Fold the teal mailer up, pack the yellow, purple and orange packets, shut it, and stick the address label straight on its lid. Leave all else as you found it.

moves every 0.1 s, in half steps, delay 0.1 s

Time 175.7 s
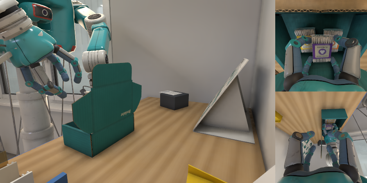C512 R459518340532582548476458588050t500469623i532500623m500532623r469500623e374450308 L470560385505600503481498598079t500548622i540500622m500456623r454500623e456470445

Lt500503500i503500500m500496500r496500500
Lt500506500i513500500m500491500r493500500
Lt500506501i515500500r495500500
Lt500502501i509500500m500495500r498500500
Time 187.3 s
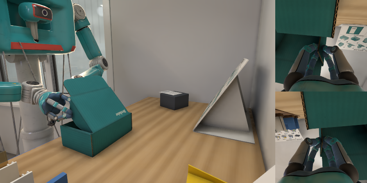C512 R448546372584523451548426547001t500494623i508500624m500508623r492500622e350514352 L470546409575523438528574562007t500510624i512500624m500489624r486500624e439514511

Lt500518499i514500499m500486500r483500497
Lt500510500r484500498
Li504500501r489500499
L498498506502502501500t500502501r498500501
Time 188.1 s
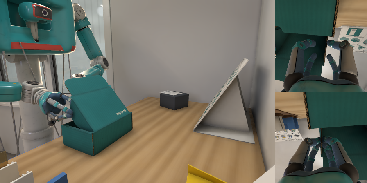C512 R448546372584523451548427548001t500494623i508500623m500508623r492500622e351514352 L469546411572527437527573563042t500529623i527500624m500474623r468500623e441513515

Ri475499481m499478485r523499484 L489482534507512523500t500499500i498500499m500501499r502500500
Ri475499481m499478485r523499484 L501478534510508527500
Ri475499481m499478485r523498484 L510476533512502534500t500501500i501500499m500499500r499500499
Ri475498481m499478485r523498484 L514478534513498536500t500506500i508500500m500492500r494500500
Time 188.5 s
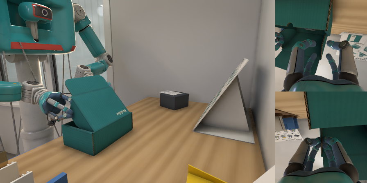C512 R448546372584523451548427548001t500494623i508500623m500508623r493500622e351514352 L466543418561542433520574564041t500528623i526500623m500474622r471500623e447508525

Ri475498481m499478485r523498484 L515476532513496536500t500507500i510500500m500490500
Ri475498481m499478485r523498484 L514476528515496537500t500507500i509500500m500491500r494500500e556456510
Ri475498481m499478485r523498484 L513474523516498535500t500507500i508500500m500492500r493500500
Ri475498481m499478485r523498484 L513470519519498532500t500507500i508500500m500492500r493500500
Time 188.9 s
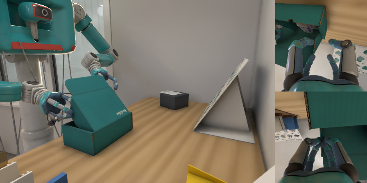C512 R448546372584523451548427548001t500494623i508500623m500508623r493500622e351514352 L468538425548563439499570571056t500535623i534500623m500466623r465500623e457500529

Ri475498481m499478485r523498484 L511466516521500526500t500507500i508500500m500492500r492500500
Ri475498481m499478485r523498484 L510462514523502520500t500506500i507500500m500493500r493500500
Ri475498481m499478485r523498484 L508460513523500520500t500507500i507500500m500493500r493500500
Ri475498481m499478485r523498484 L509460511525500521500t500507500i507500500m500493500r493500500
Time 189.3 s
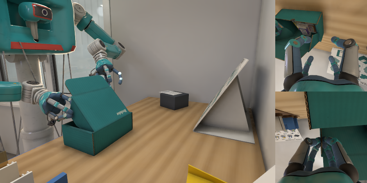C512 R448546372584523451548427548001t500493623i508500623m500508623r493500622e351514353 L470532429534579449486558580073t500543623i543500623m500457623r457500623e468491527

Ri475498481m499478485r523498484 L508460509525502521500t500507500i507500500m500493500r493500500
Ri475498481m499478485r523498484 L506462506523502520500t500506500i507500500m500493500r493500500
Ri475498481m499478486r523498484 L503466503523500520500t500506500i507500500m500493500r493500500
Ri475498481m499479486r523498484 L501470498521500518500t500505500i506500500m500494500r494500500
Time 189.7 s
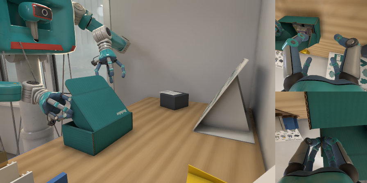C512 R448546372584523451548427548001t500493623i508500623m500508623r493500622e351514353 L471524432520591463480540589089t500552623i551500623m500449623r449500623e476482522

Ri475498481m499478486r523498484 L496474492518502515500t500507500i507500500m500493500r493500500
Ri475498481m499478485r523498484 L491476484519502513500t500505500
Ri475498481m499478485r523498484 L487476477520500511500t500507500i508500500m500492500r492500500
Ri474498481m499478486r523498484 L483478469518500510500t500504500i504500500m500495500r495500500
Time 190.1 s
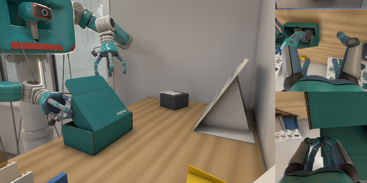C512 R448546372584523451548427548001t500494623i508500623m500508623r493500622e351514353 L470519430509597477477524594104t500559623i559500623m500441623r441500623e481478512

Ri474498481m499478486r523498484 L480480466517500512500t500508500i508500500m500492500r492500500
Ri474498481m499478486r523498484 L479482463517500512500t500504500i504500500m500496500r496500500
Ri474498481m499478485r523498484 L476482458517500512500t500508500i508500500m500492500r492500500e505480428
Ri474498481m499478485r523498484 L474484458518500510500t500504500i504500500m500496500r496500500e506468426
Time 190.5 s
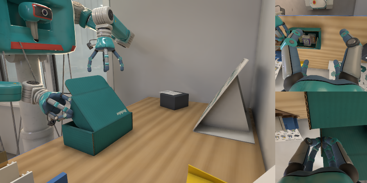C512 R448546372584523451548427548001t500493623i508500623m500508623r493500622e351514353 L466515423500600490475510596121t500567623i567500623m500433623r433500623e482476498

Ri474498480m499478485r523497483 L477486456518500510500t500508498i508500498m500492498r492500498e505460428
Ri474498480m499478485r523497483 L478492459515500511500t500504499i505500499m500496499r496500499e497468434
Ri474497480m499478485r523497483 L477496461513500513500t500508496i509500496m500491496r491500496e489482439
Rt500515490i474497481m499478485r523497484 L477502461511500512500t500504498i504500498m500495498r496500498
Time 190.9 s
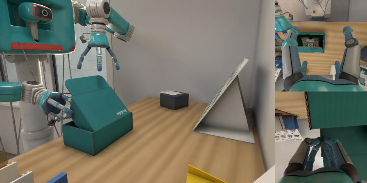C512 R448546372584523451548427548001t500493623i508500623m500508623r493500622e351514352 L461512414492600503475495597126t500575622i575500622m500426622r426500622e483468483

Ri474497481m499478485r523497484 L480510459509500511500t500508494i508500494m500491494r491500494
Ri474497481m499478486r523497484 L480518459507500511500t500503498i503500498m500497498r497500498
Ri474497481m499478486r523497484 L479526457507500511500t500509493i509500493m500491493r491500493
Ri474497481m499478485r523497484 L479534457505500510500t500503499i503500498m500497498r497500498
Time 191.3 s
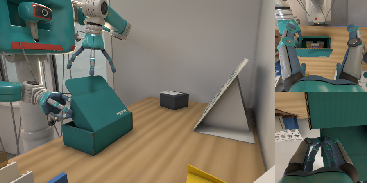C512 R448546372584523451548427548001t500493623i508500623m500508623r493500622e351514353 L456515406483598510476486596126t500582617i582500618m500418618r418500618e479468471

Ri474497481m499478485r523497484 L477538456505500510500t500509493i510500493m500490493r490500493
Ri474497481m499478485r523497484 L481536462506500508500t500504497i505500496m500495496r495500496
Ri474497481m499478485r523497484 L486526472504500506500t500507494i508500494m500492494r492500494
Ri474497481m499478485r523497484 L492514485501500503500
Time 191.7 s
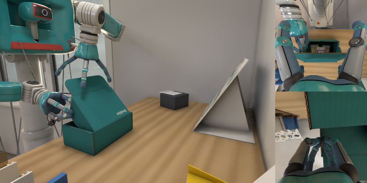C512 R448546372584523451548427548001t500493623i508500623m500508623r493500622e351514353 L452523397475596515478479595126t500590612i589500612m500410612r410500613e471471461

Ri474497481m499478485r523497484 L496504494
Ri474497480m499479485r523497483 Lt500501499
Ri474497480m499479485r523497483 L500498500
Ri474497481m499479486r523497484
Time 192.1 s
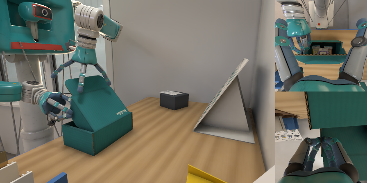C512 R448546372584523451548427548001t500493623i508500623m500508623r493500622e351514353 L450525395474595516478478595126t500594608i593500610m500407610r407500610e469471458

Ri474497481m499479486r523497484 L499500504
Ri474497481m499479486r523497484 L497504509
Ri474497481m499479486r523497484 L496512513
Ri474497481m499479486r523497484 L494518517
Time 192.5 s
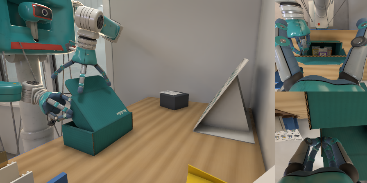C512 R448546372584523451548427548001t500493623i508500623m500508623r493500622e351514353 L450526396474595516478478595126t500594608i593500610m500407610r407500610e470472459

Ri474497481m499479486r523497484 L493520515
Ri474497481m499479486r523497484 L497518508
Ri474497481m499479486r523497484 L499512502
Ri474497481m499479486r523497484 L498508499
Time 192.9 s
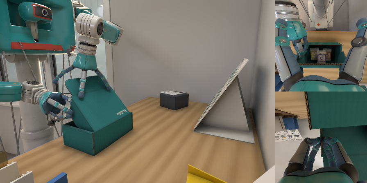C512 R448546372584523451548427548001t500493623i508500623m500508623r493500622e351514353 L449530398474595516478478595126t500594608i593500610m500407610r407500610e470474462

Rt500508496i486498492m499489494r512498493 L497504501
Rt500501500i499500500m500499500r501500500
Rt500499500i501500500m500501500r498500500 Lm500498499r498500499
Rt500498499i502500499m500502499r497500499
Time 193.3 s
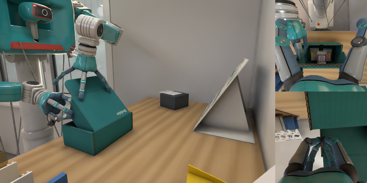C512 R447546372584524451548427548004t500492624i509500624m500509624r492500623e351514353 L449531398474595515478479595126t500594608i593500610m500406609r406500609e469475462

Rt500497499i503500499m500503499r496500499 Lm500499499
Rt500492499i508500499m500508499r492500500 Lr501500500
Rt500482500i517500500m500518500r482500501
Rt500481499i514500500m500515500r486500501
